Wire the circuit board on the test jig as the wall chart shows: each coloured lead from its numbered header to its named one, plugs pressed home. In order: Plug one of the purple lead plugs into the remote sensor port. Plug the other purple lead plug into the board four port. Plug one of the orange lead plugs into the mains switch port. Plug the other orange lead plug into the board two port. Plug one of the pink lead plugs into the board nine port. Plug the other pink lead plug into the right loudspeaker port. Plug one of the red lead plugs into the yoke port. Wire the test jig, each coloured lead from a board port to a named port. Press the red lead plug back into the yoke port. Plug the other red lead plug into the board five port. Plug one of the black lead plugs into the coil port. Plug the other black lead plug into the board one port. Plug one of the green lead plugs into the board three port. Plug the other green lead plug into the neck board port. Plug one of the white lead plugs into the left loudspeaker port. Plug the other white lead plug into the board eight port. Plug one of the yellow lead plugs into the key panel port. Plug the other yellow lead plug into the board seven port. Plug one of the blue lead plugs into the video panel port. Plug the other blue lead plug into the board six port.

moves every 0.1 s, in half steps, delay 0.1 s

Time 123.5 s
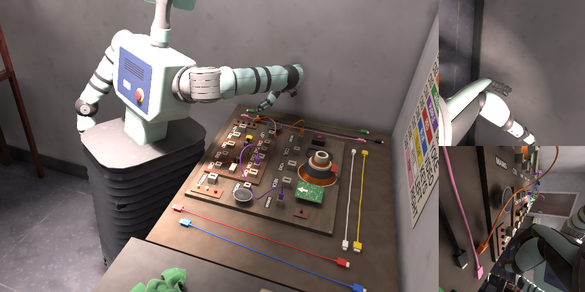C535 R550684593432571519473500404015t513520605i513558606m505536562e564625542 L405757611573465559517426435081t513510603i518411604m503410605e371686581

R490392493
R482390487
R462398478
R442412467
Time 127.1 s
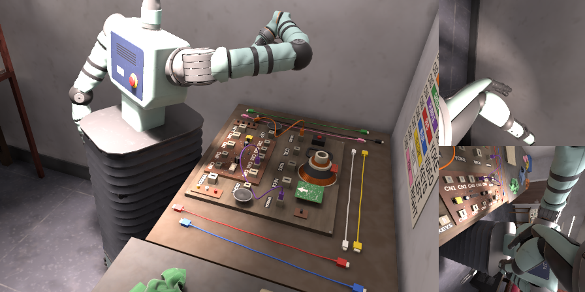C535 R533636583443579524461499408015t512520605i513559606m505536562e564600524 L405743611573466559517425436081t513510603i518411604m503410605e369671579

R569582539497512486500
R558596533499510487500
R546604525499508490500
R535608519499506493500
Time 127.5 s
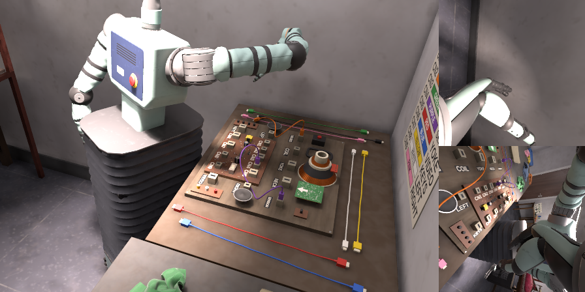C535 R547657591450583525454499411015t512520605i513559606m505536562e562607533 L405743611573466559517425436081t513510603i518411604m503410605e369671579

R525614514499506493500
R517614509
R508594503500502494500
R503570500
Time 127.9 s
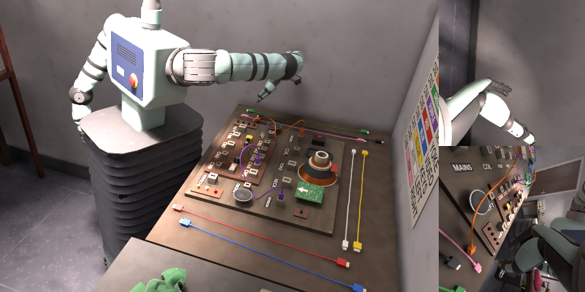C535 R551681593453585525452499413015t512520605i513559606m505536562e558620540 L405743611573466559517425436081t513510603i518411604m503410605e369671579

R500542500
R500520500
R499506499
hold
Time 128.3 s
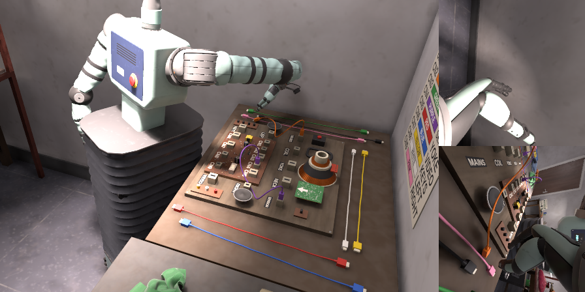C535 R552687593454585526451500413015t512520605i513559606m505536562e557623541 L405743611573466559517425436081t513510603i518411604m503410605e369671579

hold
R500524497501502501500
R500550497
R500552500
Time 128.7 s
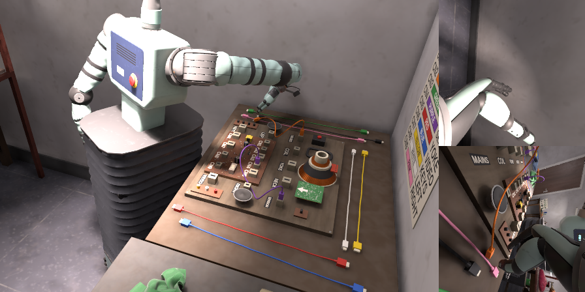C535 R552693593453584526451500413015t512520605i513559606m505536562e555627543 L405743611573466559517426435081t513510603i518411604m503410605e369671579

R500542500500500500500
R499526499
R499512499
R499504499
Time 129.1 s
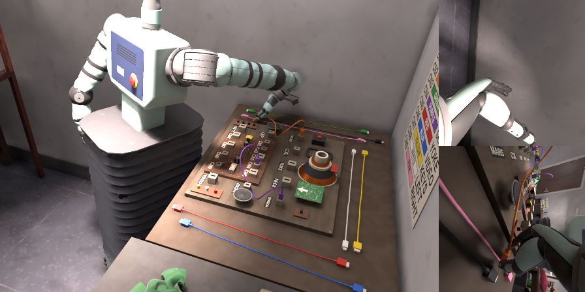C535 R552700593453584526451500413015t512520605i513559606m505536562e552631546 L405743611573466559517425436081t513510603i518411604m503410605e369671579

hold
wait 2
Rt500506500i500493500
hold
Rt500506500i500492500
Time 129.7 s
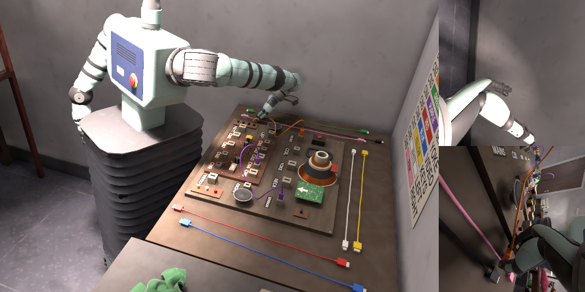C535 R552700593453584526451500413011t513523605i513555606m505536562e552631546 L405743611573466559517425436081t513510603i518411604m503410605e369671579

Rt500505500i500492500
Rt500505500i501492500
Rt500504499i501494498
Rt501509497i502490496m500500498
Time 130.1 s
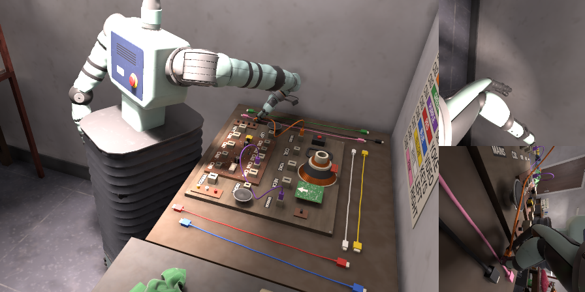C535 R552700593453584526451500413005t512526605i513550607m505536562e552631546 L405743611573466559517425435081t513510603i518411604m503410605e369671579

Rt501515495i502486494m500500497
R499492499t502516494
R499482499t502515495m500500497
R500466497t502514495
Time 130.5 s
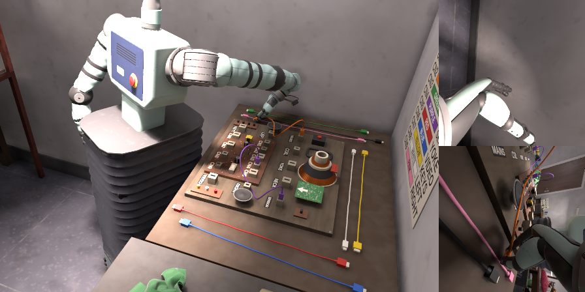C535 R552699593453584526451500413003t513527604i513549606m505536560e552630545 L405743611573466559517425436081t513510603i518411604m503410605e369671579

R504448496i503486494m500500497
R513428493499506499500
R527412488496516496500
R541408482494524491500t501513496m500500498
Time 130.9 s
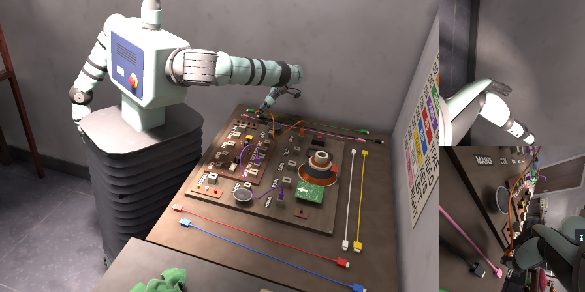C535 R554687593456585527447500415003t513527604i515549606m505537557e558621539 L405743611573466559517425435081t513510603i518411604m503410605e369671579

R554414475492530489500
R560424464487536487500e522464448
R559436451485542487500t502513496m500500498e522470439
R552448438482548487500e521474427
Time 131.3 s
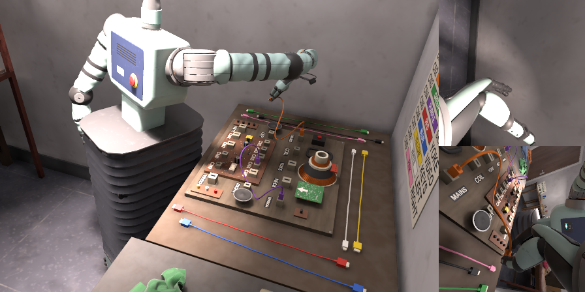C535 R567669586472591530428501431003t512527604i515549606m505537555e564612527 L405743611573466559517425435081t513510603i518411604m503410605e369671579

R538458427479550487500
R517472417479550490500t503513496m500501499
R498484409477550491500
R481494406477548494500 L499498499
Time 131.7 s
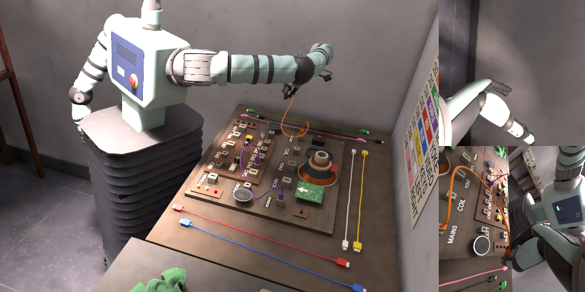C535 R575662569492597523407501464004t513527604i515549606m505537553e566609505 L405743611573466559517426435081t513510603i518411604m503410605e368671579

R467502406477544497500
R457494410480540500500
R452474419483536500500
R449454424484532501500
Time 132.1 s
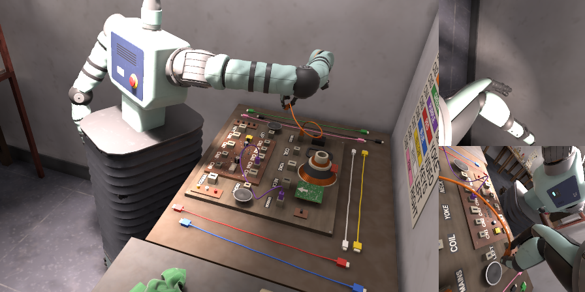C535 R568661549501600509400501496004t513527604i515549606m505538553e562606481 L405743611573466559517426435081t513510603i518411604m503410605e369671579

R446442427484528504500
R444462431486528505500
R444502434486526505500
R451544441487524504500
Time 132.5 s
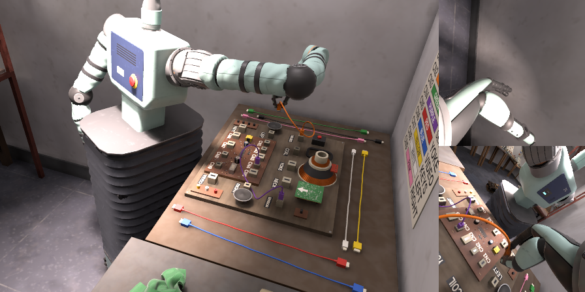C535 R556653532501600498402501519004t513527604i515549606m505538553e552597465 L405743611573465559517426435081t513510603i518411604m503410605e369671579

R462576456490520504500
R474592470493514504500
R482596481496510504500
R487584490499506501500
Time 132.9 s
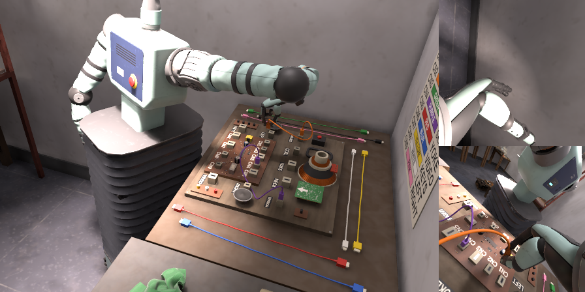C535 R549670523497600491405500532004t513527604i515549606m505538553e550600461 L405743611573465559517426435081t513510603i518411604m503410605e369671579

R493564496
R496540499499500499500
R497520500
R499506501
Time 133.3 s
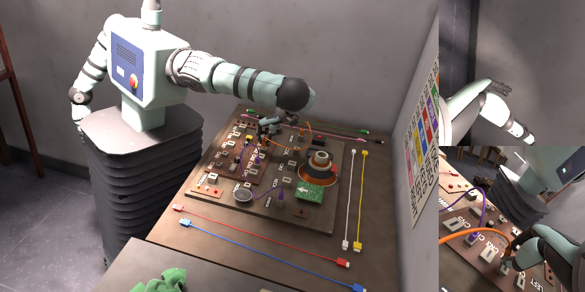C535 R547684522496599490406500534004t513527604i515549606m505538553e551606462 L405743611573465559517426435081t513510603i518411604m503410605e369671579

hold
hold
hold
Rt503514496
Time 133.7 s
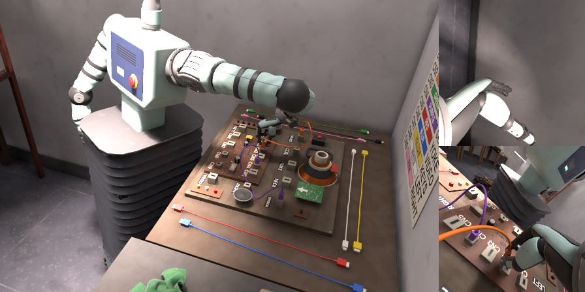C535 R547684522497599490406500534004t513527604i515549606m505538553e551606462 L405743611573465559517426435081t513510603i518411604m503410605e369671579

hold
R500498503
R499498504
hold
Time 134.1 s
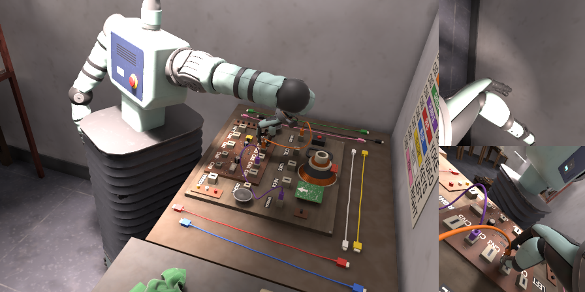C535 R547684522497599490406500534004t514527605i515549606m505538553e551606462 L405743611573465559517426435081t513510603i518411604m503410605e369671579

R499496501
hold
R499498501500502500500
R500506503501508501500
R501514504500510503500
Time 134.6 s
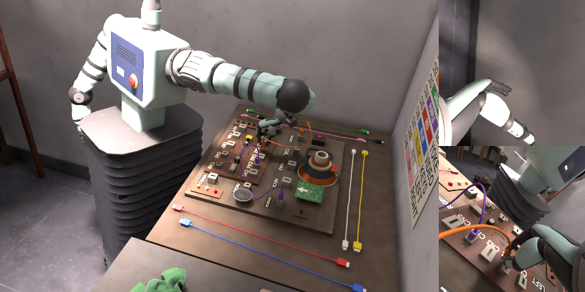C535 R547685522496599490406500535004t514527605i515549606m505538553e551607462 L405743611573465559517426435081t513510603i518411604m503410605e369671579

R500516506500508503500
R500514506
R501506507
R503498511
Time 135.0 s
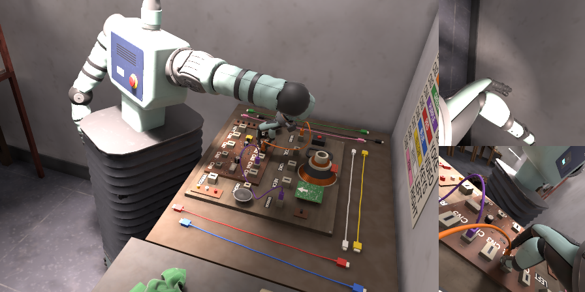C535 R548689523494599491408498540004t514527605i515549606m505538553e552609463 L405743611573465559517426435081t513510603i518411604m503410605e369671579

R503496511
R501496510
R501496510
R501496510
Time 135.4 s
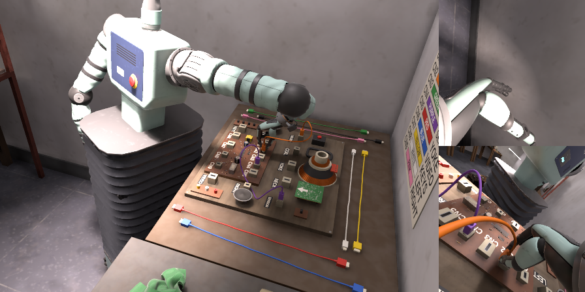C535 R548688525494599491408498540004t515526605i515549606m505538553e553610464 L405743611573465559517426435081t513510603i518411604m503410605e369671579

R503496509
R501496507i501487495
hold
R500492503
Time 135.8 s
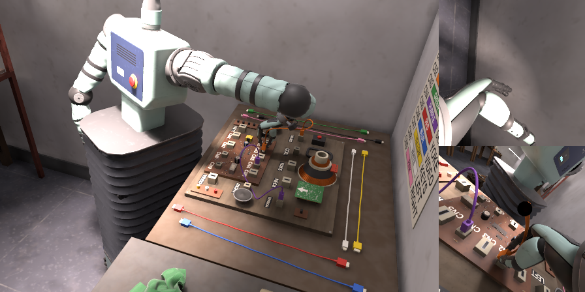C535 R549688527494599491408498540004t515526605i515549606m505538553e553611465 L405743611573465559517426435081t513510603i518411604m503410605e369671579

R499482501t499514495i501485494
R499474501
R500482506
R501494510
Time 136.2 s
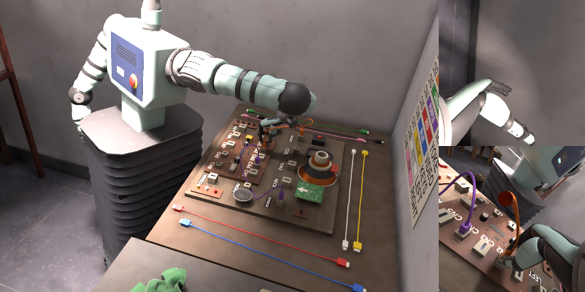C535 R549685527495599491408499540004t514526604i513548605m505538553e553609464 L405743611573465559517426435081t513510603i518411604m503410605e369671579

R503500509
R500502506
R500502503
hold
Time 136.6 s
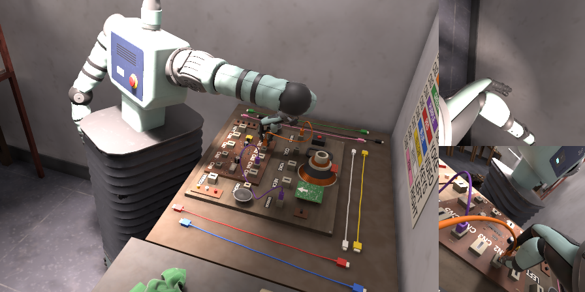C535 R550685528494599491408498540004t514526604i513548605m505538553e554610465 L405743611573465559517426435081t513510603i518411604m503410605e369671579

hold
hold
hold
hold
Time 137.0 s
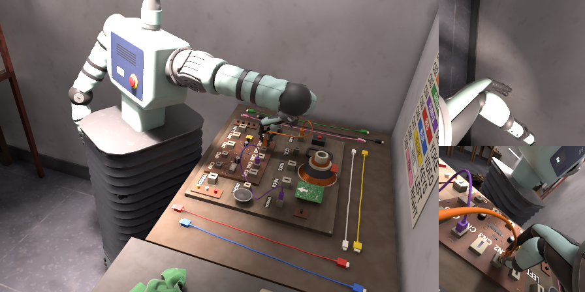C535 R550686528494599491408498540004t514526604i513548605m505538553e554610465 L405743611573465559517426435081t513510603i518411604m503410605e369671579

R499500501496486504500
R496502501493476510500
R497502503494482508500
R499504501
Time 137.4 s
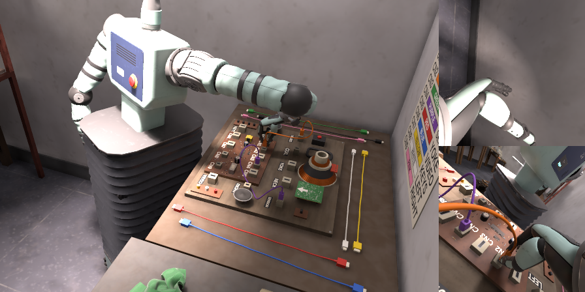C535 R549686528491599487405495530004t514526604i513548605m505538553e556613469 L405743611573465559517426435081t513510603i518411604m503410605e369671579

R497504500
R499506499
hold
hold
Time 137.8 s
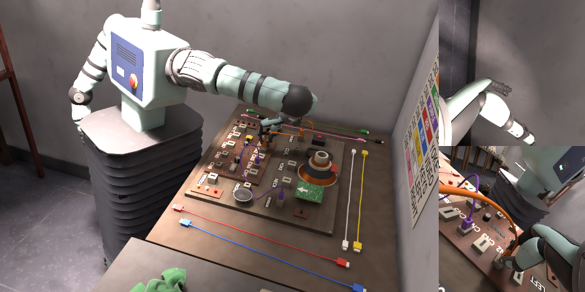C535 R549687528491599487404495528004t514526604i513548605m505538553e556614470 L405743611573465559517426435081t513510603i518411604m503410605e369671579

hold
R499502501500502500500t501517494i503483493
R499502501500504500500t502525490i505475488
R500504497504502501500t502526489i505474487
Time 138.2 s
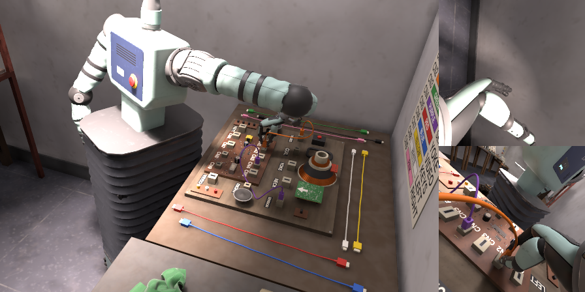C535 R549687528491599487404495529004t514526604i513548605m505538553e556614469 L405743611573465559517426435081t513510603i518411604m503410605e369671579

R500508497506502503500t502527489
R497510500500504500500
R497510503494504494500
R500512503494502503500
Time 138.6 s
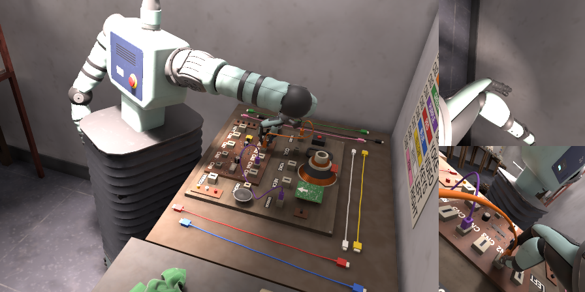C535 R549688528490599488405495531003t514527604i514548605m505538553e556614469 L405743611573465559517426435081t513510603i518411604m503410605e369671579

R504512501497500511500
R506514500504502513500
R504510499508504511500
R500510497506502500500
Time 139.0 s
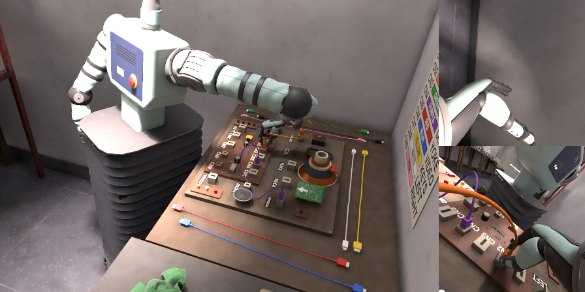C535 R550689528483598488406488533003t514527604i514548606m505538553e556616470 L405743611573465559517426435081t513510603i518411604m503410605e369671579

R496512499502500490500
R494514500499498487500e500492500
R496514501493498490500
R499514501493496501500
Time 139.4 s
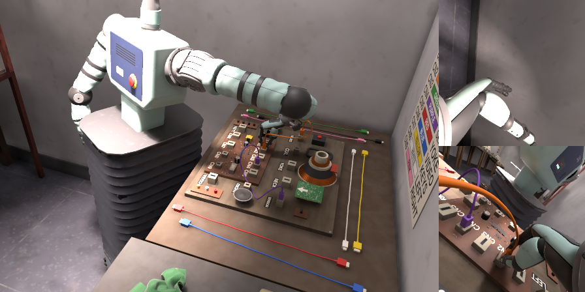C535 R549689528490599488405494532003t514527604i514548606m505538553e556614470 L405743611573465559517426435081t513510603i518411604m503410605e369671579

R503514500497496508500
R501512499500498506500
R499512499503498500500
R499512499503500497500
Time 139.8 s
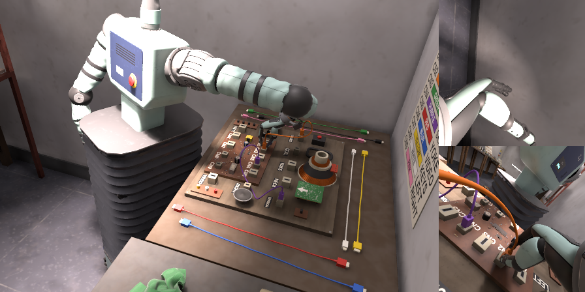C535 R550690528487598486405492530003t515527604i514548606m505538553e557615471 L405743611573465559517426435081t513510603i518411604m503410605e369671579

hold
hold
R500506500t501520492i504480490
R499502501t500507498i501493498
R499500501t500499500i501500500
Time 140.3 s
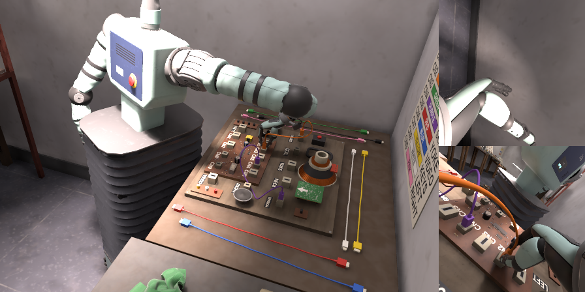C535 R549690528488598487405492530003t515527604i513548605m505538553e557615471 L405743611573465559517426435081t513510603i518411604m503410605e369671579

R499494501t500499500i500501500
R504482504t500499500i500502500
R511464506t500498500i500502500
R530436507t500495500i500506500m500500501
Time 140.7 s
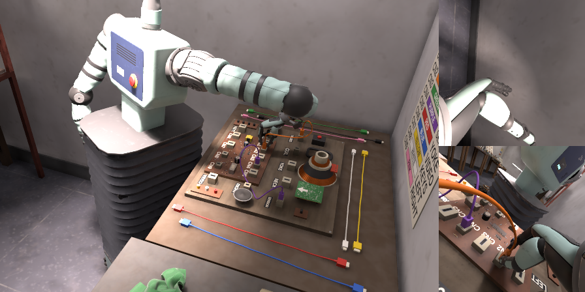C535 R550687529488598487405492530007t515525604i513552606m505538553e557613470 L405743611573465559517426435081t513510603i518411604m503410605e369671579

R547414508t499495500i500506499m500500502
R552402502t498497500i499505499m500499506
R551396495m500500505
R537392495t499500500m500500505
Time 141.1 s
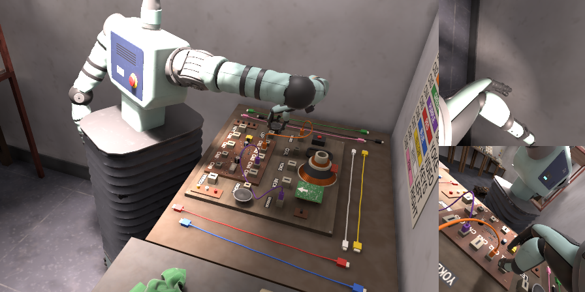C535 R561668529488598487405492530014t514520605i513558605m505537557e557604471 L405743611573465559517426435081t513510603i518411604m503410605e369671579

R520394495m500500504
R507420496m500499503
R500452500m500500502
R499476501i500499500
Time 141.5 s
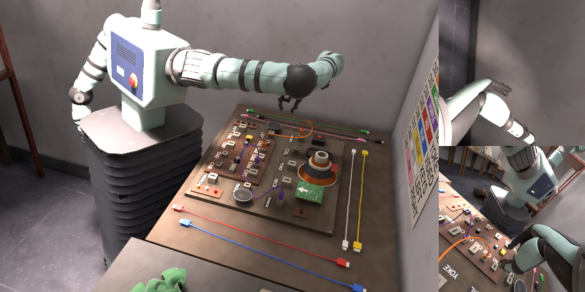C535 R565649528488598487405493530014t513520605i513558605m505536561e555598470 L405743611573465559517426435081t513510603i518411604m503410605e369671579

hold
R500498500501500501500
hold
hold
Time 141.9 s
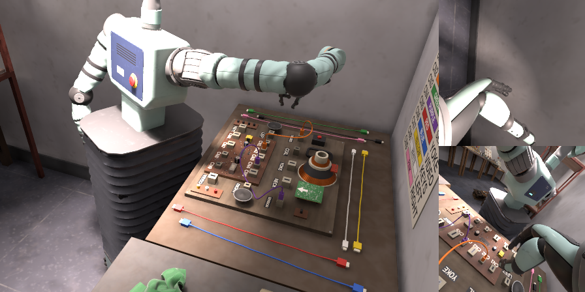C535 R565648528487598488405492530014t513520605i513558605m505537562e555598470 L405743611573465559517426435081t513510603i518411604m503410605e369671579

B501501501
B504508505
B509520511
B515533519
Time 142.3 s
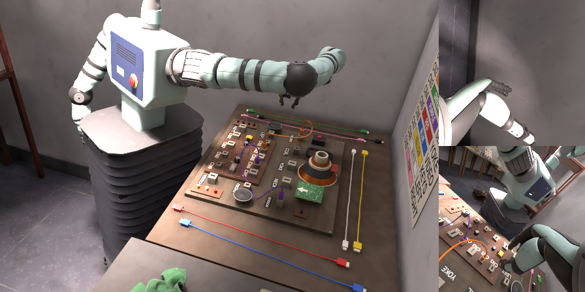C535 R565648531487599488405491529014t513520605i513558605m505537562e556598476 L404742613572465560518426435081t513510603i518411604m503410605e367671582

B520543525
B523549527
B523549527
B520543525
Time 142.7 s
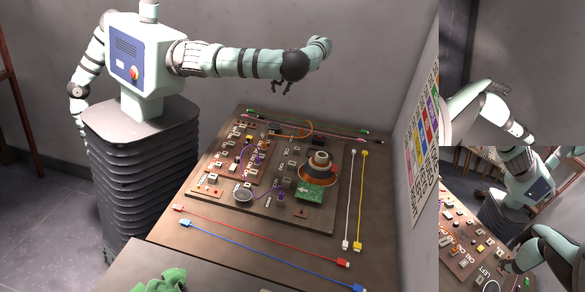C535 R560647564489598486403492522014t513520605i513558605m505537562e555598508 L393743632568466565522425437081t513510603i518411604m503410605e359671598

B516534520
B510521512
hold
R503500489
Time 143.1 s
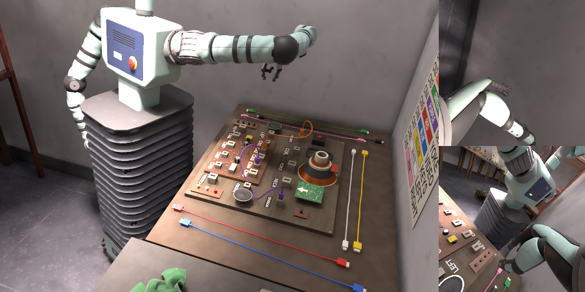C535 R555647583490598486402492517014t513520605i513558605m505537562e554598522 L385743643564466569525425439081t513510603i518411604m503410605e354671605

hold
hold
hold
hold
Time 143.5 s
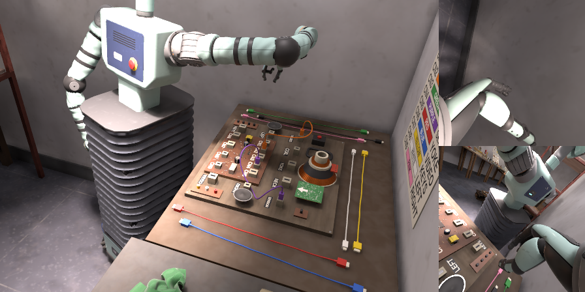C535 R556648581489598486402491517014t513520605i513558605m505537562e554598523 L386743642564465568526426438081t513510603i518411604m503410605e354671605

hold
hold
hold
R499496499 L499502499
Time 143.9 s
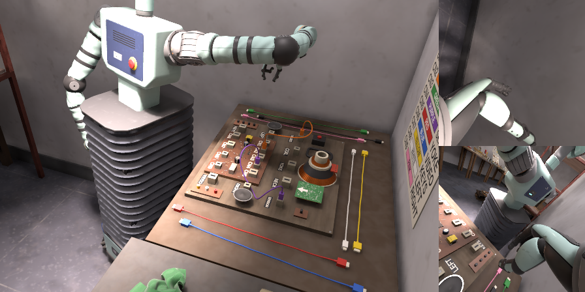C535 R556648582489598486402492517014t513520605i513558605m505537562e554598523 L385743642564465568526426438081t513510603i518411604m503410605e354671605

R499494501e499506499 L497510500e501510501
R497494503e500512497 L499518501e499518501
Re500518497 L499524501e500524503
Re500520497 L499528501e503528503
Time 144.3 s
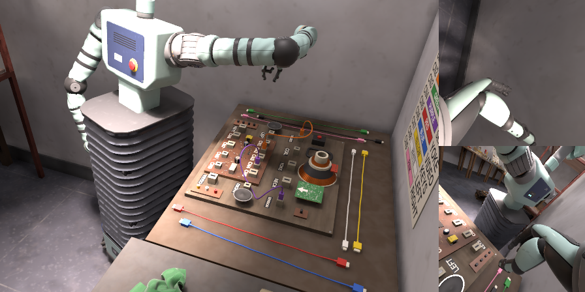C535 R556648582489598486402492517014t513520605i513558605m505537562e554600522 L385746642564466568526426438081t513510603i518411604m503410605e355675605

Re500522497 L499532499500500500500e504532504
Re501526499 L499534499e506534506
R497496500e501524499 L500530500e506532506
Re501520499 L500524500e504526504
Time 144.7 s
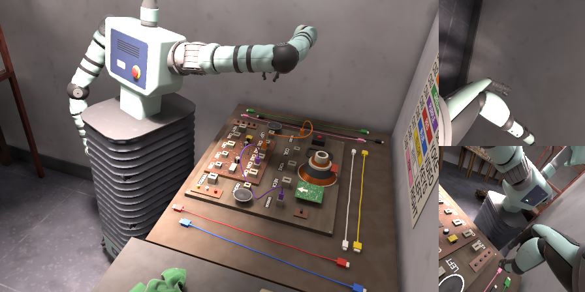C535 R556648582489598486402492517014t513520605i513558605m505537562e554605522 L385754642564466568526426438081t513510603i518411604m503410605e356683607

R497498500e501516501 L499518501e504520504
Re501510501 L499510501e504512501
Le503506500
hold
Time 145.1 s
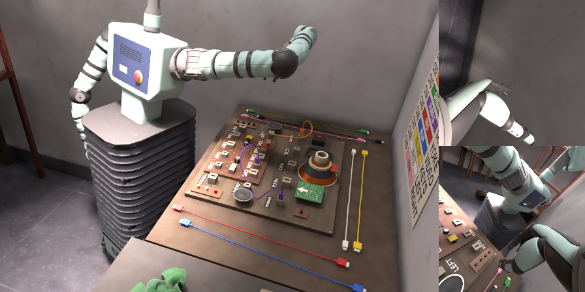C535 R556648582489598486402492517014t513520605i513558605m505537562e554608522 L386757642564466568526426438081t513510603i518411604m503410605e357686607

hold
hold
R509486497503506500500t500501500
R524476493506514497500t500504499i500497499
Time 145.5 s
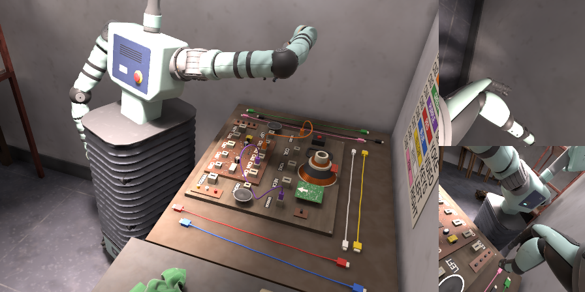C535 R556647582489598486402492518014t513520605i513558605m505537562e554607521 L385757642564466568526426438081t513510603i518411604m503410605e357686607

R551476487511530494500t500501500i500499500
R577478481517544492500
R592486477521550488500i500501501 L500498500
R601492475521552485500
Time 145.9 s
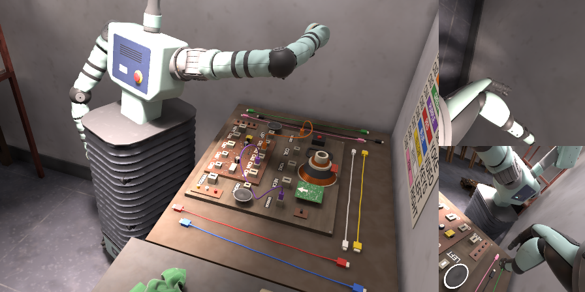C535 R570643579492600499409493541012t513522604i513557605m505537562e550605516 L385757642564466568526426438081t513510603i518411604m503410605e357686607

R602498476519554485500
R601504477516554482500
R601510477514554478500
R602514479513554476500
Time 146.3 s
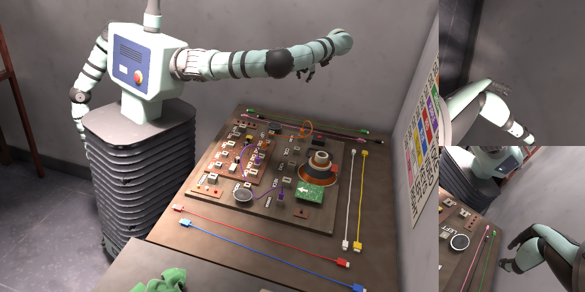C535 R593644574506599514432494573013t513522605i513557606m505537562e548604513 L386757642564466568526426438081t513510603i518411604m503410605e357686607

R601516480512554478500
R601522480509554477500
R596532482506552475500
R595540483503552475500
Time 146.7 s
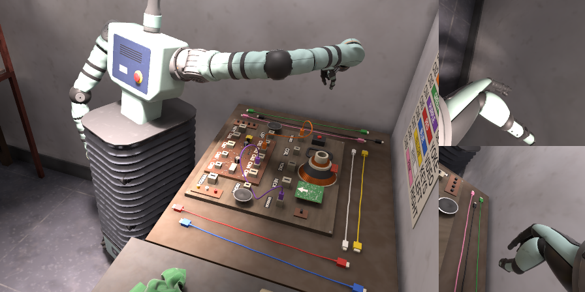C535 R616649569528595514466496594013t513522605i513557606m505537562e549606514 L386757642564466568526426438081t513510603i518411604m503410605e357686607

R594548484500552475500
R591556484500550475500
R584568486498548475500
R578580488496546476500
